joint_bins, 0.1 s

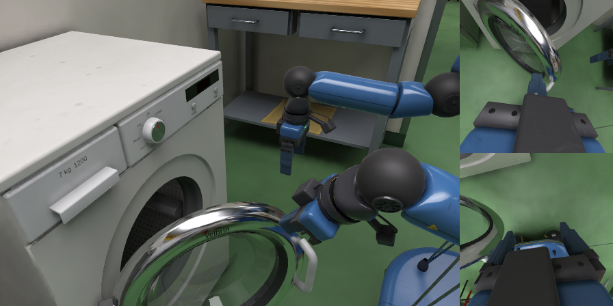R joints -15 20 78 0 -98 15, 544 -90 581, 0 0 -100, 0 -100 0, 94. L joints 17 -16 130 22 -83 -18, 441 239 684, 58 -21 -79, -13 -98 16, 0. Torso joints 458. Camera 322 655 1118, 41 -72 -56, -88 -47 -3

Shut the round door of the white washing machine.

128 128 128 128 128 128 255 128 128 128 128 128 128 0 121
